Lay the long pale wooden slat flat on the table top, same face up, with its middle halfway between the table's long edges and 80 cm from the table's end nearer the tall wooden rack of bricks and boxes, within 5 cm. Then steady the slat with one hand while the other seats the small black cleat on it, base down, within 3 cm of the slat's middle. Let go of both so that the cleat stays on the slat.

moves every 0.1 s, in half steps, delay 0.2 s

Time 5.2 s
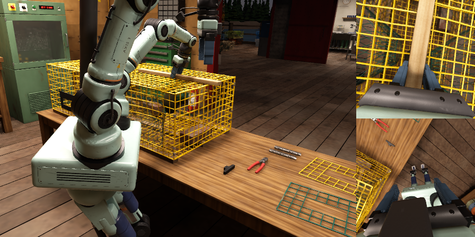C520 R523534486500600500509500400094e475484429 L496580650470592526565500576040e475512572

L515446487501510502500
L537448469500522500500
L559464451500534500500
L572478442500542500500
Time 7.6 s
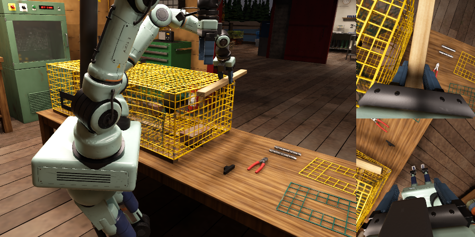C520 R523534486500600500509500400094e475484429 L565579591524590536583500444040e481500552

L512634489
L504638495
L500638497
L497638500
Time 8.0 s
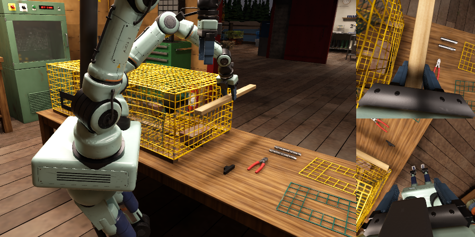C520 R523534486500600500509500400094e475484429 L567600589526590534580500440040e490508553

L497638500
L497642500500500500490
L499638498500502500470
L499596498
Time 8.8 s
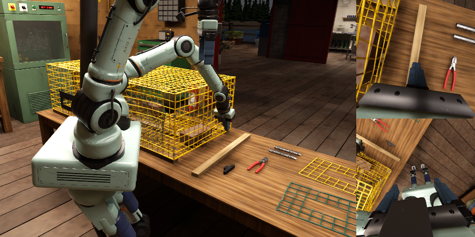C520 R523534486500600500509500400094e475484429 L567636589526590534580500440000e504528552

L501544502500500500540
L500576503500500500540
L500596503500498500526
L500606503
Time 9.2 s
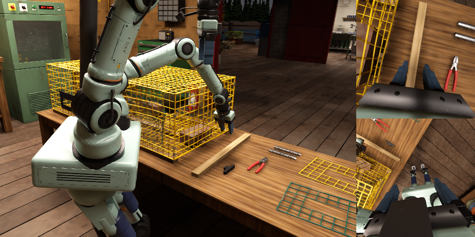C520 R523534486500600500509500400094e475484429 L567642589526590534580500440056e506532552

L500606503
L500596503500500500500
L500582500
L500566500
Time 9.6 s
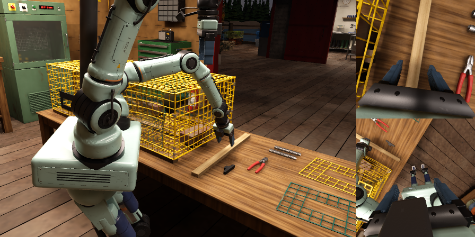C520 R523534486500600500509500400094e475484429 L567660590525591534580500440066e510547551

L500550500
L500532500
hold
hold
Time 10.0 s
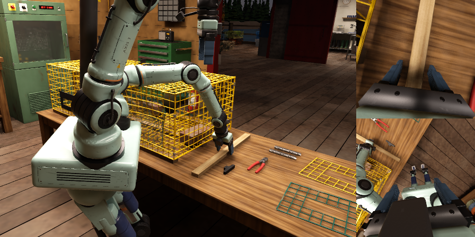C520 R523534486500600500509500400094e475484429 L567670590526591534580500440066e511556551

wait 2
L500498500
L500496500500500500460
L500494500500500500460
L500494500500500500460
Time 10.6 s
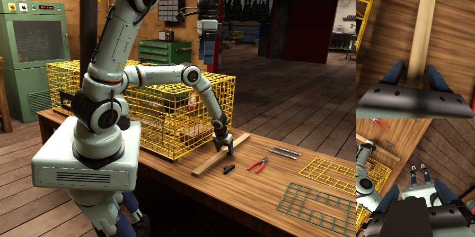C520 R523534486500600500509500400094e475484429 L567670590525591534580500440064e511556551

L500496500500500500490
L500494500500500500490
L502482499500500500490
L502470499
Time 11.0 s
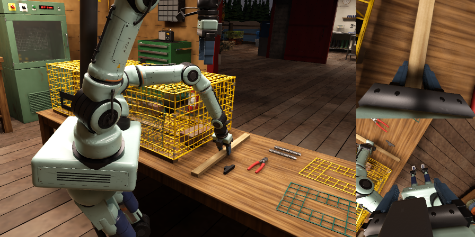C520 R523534486500600500509500400094e475484429 L566669590525591534580500440040e511556551

L500480497
L497500495500502500500
L497516495
L498516497
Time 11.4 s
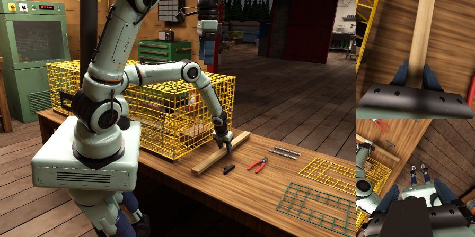C520 R523534486500600500509500400094e475484429 L567667589525591534580500440040e511553551

L500510500
hold
hold
hold
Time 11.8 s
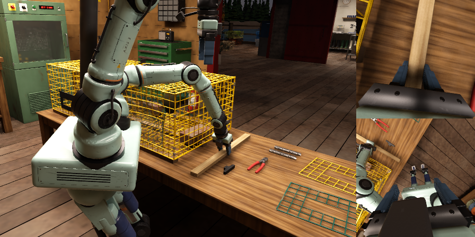C520 R523534486500600500509500400094e475484429 L566669589525591534580500440040e512555550

L500500500500500500517
hold
hold
hold
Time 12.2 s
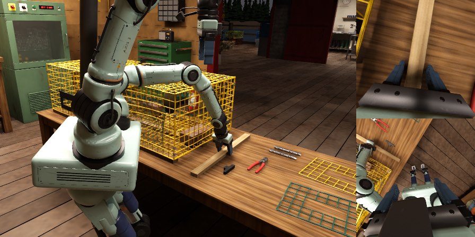C520 R523534486500600500509500400094e475484429 L566669589526591534580500440057e512555550

L499496498
L499478498
L500454497
L500430486
L497422465498500501500
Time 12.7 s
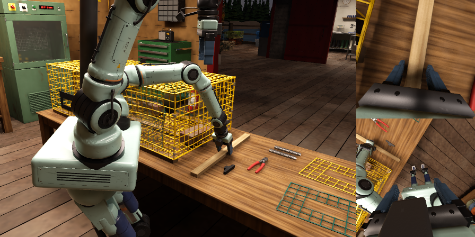C520 R523534486500600500509500400094e475484429 L566665589526591534580500440057e511552550

L494440433495502503500
L492466405493504505497
L491492386493504507500
L492502378493504507500
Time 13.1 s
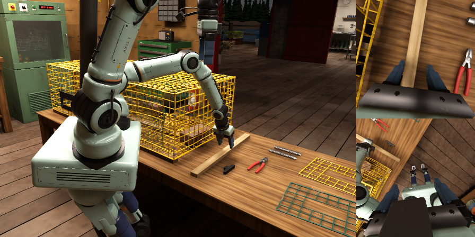C520 R523534486500600500509500400094e475484429 L565655577525592531579500438054e511540545

L491510376493504507500
L491512379492504506500
L491510394492504506500
L493508410493502505500
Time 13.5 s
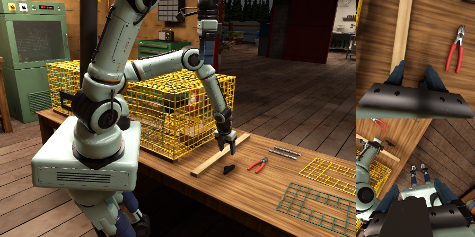C520 R523534486500600500509500400094e475484429 L564656556522594526577500437054e514537534

L493506439496502505500
L497504465
L501500487
hold
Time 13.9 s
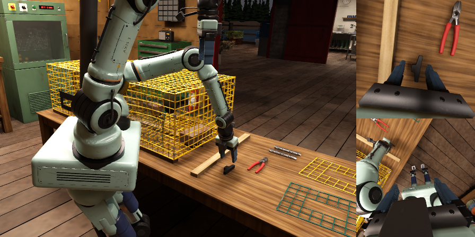C520 R523534486500600500509500400094e475484429 L563657547520595524577500436054e514537528

L500500500
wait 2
L499516498
L499532498
L499548496500502500500
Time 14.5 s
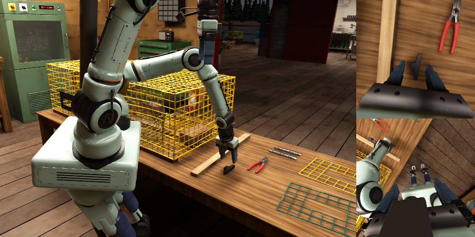C520 R523534486500600500509500400094e475484429 L563659546520595524577500436054e515537528

L499552498
L500548497
L500538500
L500524500
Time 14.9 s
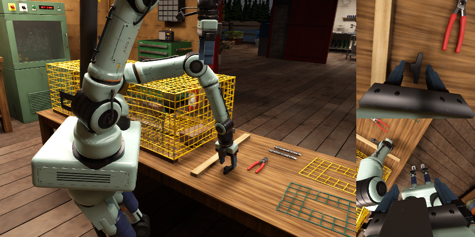C520 R523534486500600500509500400094e475484429 L563666546520595524576501435054e516544526

hold
hold
hold
L500500500500500500460
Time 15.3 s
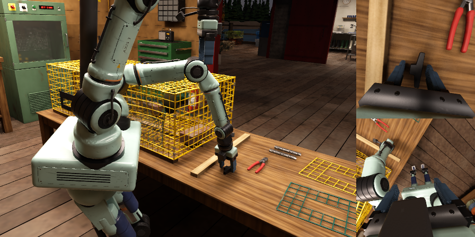C520 R523534486500600500509500400094e475484429 L563669546520595524576500435054e517547526

L500500500500500500460
L500500500500500500464
hold
L500496500
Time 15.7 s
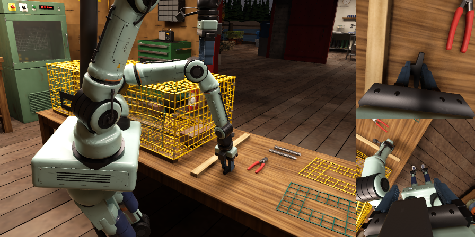C520 R523534486500600500509500400094e475484429 L563669546520595524576500435029e517547526

L500476500
R501504502 L501452502
R500524510502496499500 L502430516500498500500
R501552522500490497496 L502424538500496500500
R501586533502482496500 L504444571498490501500
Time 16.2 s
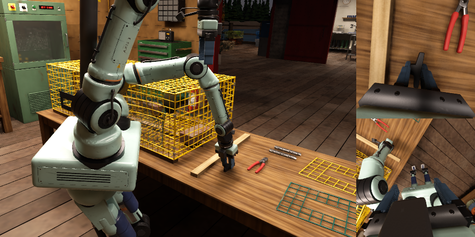C520 R523535487500600500509500400094e475484429 L563663546520595524576500435029e516541527

R504610544502478496497 L508474597498488501500
R505622548504476495500 L508498619500484500500
R503626549504476495500 L510506625500484500500
R503626549503476493500 L510508625500484500500
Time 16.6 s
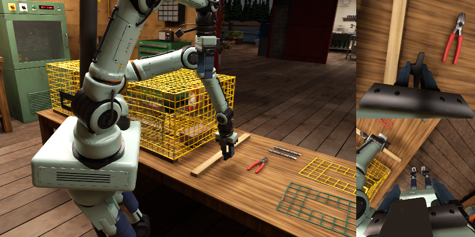C520 R523552493502600501520501402087e478485432 L564656561518595525580500440029e512538540

R501626550504476495495 L509510621499484498500
R503626552504476495500 L507510610500486497500
R503626549504476495497 L507508593500488497500
R503626549503476493500 L505504563
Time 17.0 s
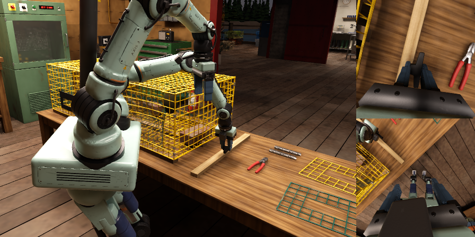C520 R524574502505600504534502406082e484489439 L566657582516595526586500448029e508545554

R502626548503476493500 L503502535500496500500
R501626550505474494500 L502500513
R503626549505474494495
R503626549504476495500
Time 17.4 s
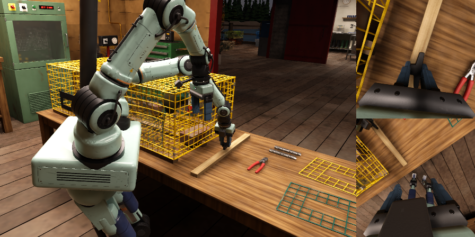C520 R524596510508599506548502412079e492496450 L566658590515595527587500451029e507549559

R503626549504476495497 L500500500
R501626550504476495500
R503626552505476494500
R503626552504476492500
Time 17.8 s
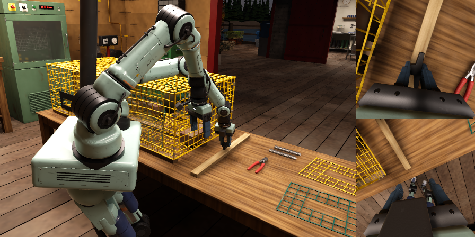C520 R525617519510599510560502420071e498507463 L566658590515595527587500451029e507549559

R504626551504476492495
R503626549503474493500
R503622549504476495500
R502612545504478495500
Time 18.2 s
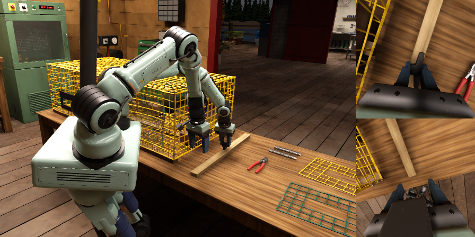C520 R525639528512598513571501430066e502523476 L566658590515595527587500451029e507549559

R503596539504482495500
R503564525502488496500
R502534516500494497497
R502512506502498499497
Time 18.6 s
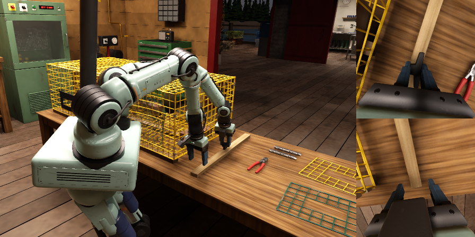C520 R525657535512598516579500439066e503538484 L566658590515595527587500451029e507549559

hold
R500502500500500500500
hold
hold
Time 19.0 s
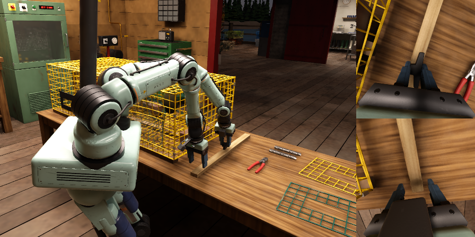C520 R526658535513598517580500439063e503540485 L566658590515595527587500451029e507549559

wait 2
R497522495
R497546492
R496562491500498500500
R499558496
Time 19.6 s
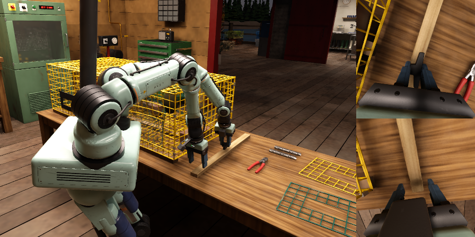C520 R525660535513598516579500439063e503542486 L566658590515595527587500451029e507549559

R499538498
R500520500
hold
R500500500500500500460
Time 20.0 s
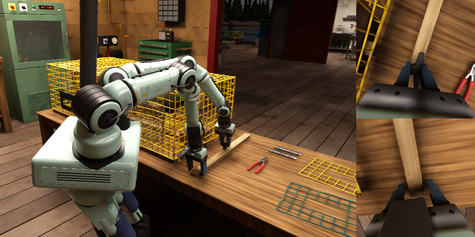C520 R525669534512598516580500440063e503548487 L566658590515595527587500451029e507549559

R500500500500500500460
R500500500500500500460
R500500500500500500490
R500500500500500500490 L500502500
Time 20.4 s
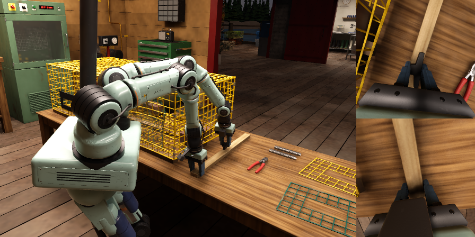C520 R525669534513598517580500440039e503548488 L566658590515595527587500451029e507549559

R500500500500500500490 L498516497
L495532493
L494536495
L497528495
L499514498
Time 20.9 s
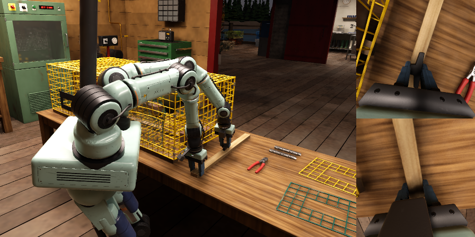C520 R525669534513598517580500440040e502548488 L566661589515595527587500451029e507552558

hold
hold
L500504500500500500526
hold
